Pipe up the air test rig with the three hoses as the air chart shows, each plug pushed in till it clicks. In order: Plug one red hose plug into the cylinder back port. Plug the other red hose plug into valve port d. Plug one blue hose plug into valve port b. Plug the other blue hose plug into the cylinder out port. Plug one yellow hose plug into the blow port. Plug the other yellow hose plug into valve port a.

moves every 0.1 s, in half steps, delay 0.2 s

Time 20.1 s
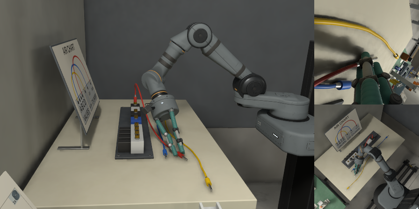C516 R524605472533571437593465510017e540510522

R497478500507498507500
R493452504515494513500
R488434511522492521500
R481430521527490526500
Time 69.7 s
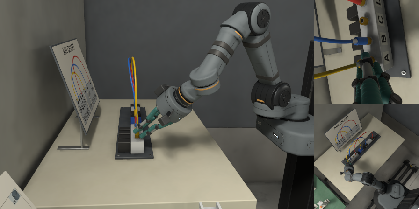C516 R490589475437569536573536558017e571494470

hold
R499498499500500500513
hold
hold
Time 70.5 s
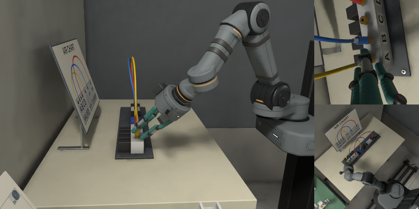C516 R490588475438570535573535558030e571494470

R520488495
R541476492
R561464490
R571458491500500500540
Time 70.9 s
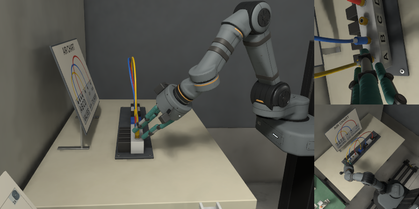C516 R493586474438570535573535558030e576492471

R577456494
R577456497
R568460500
R559464502
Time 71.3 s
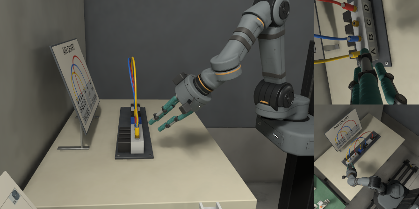C516 R506578472437570535572536559033e588487474

R549472503
R537478504
R520488501
hold
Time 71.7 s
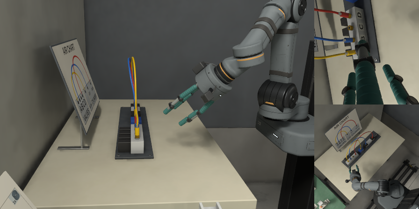C516 R521569473437570534572536559070e604485481

hold
hold
hold
hold
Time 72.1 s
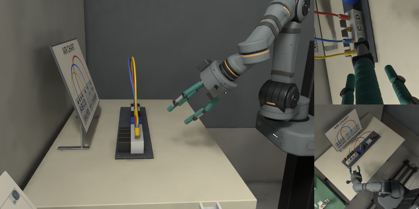C516 R522568473438570535573535559070e604485481

hold
hold
hold
hold
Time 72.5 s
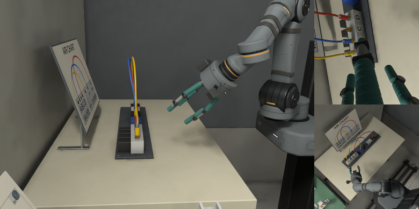C516 R522568473438570535573535559070e604485481

hold
hold
hold
hold
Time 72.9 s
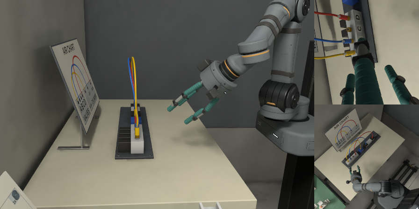C516 R522568473438570535573535559070e604485481

done
